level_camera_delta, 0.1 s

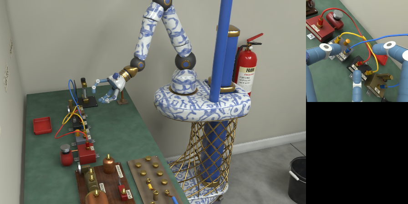R -237 721 1334, -70 49 -51, -63 -9 77, 60, tips 0 -38 140, 33 19 140, -33 19 140. Base. Camera 1750, 1 48 88, 100 -2 0

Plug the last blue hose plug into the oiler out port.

done
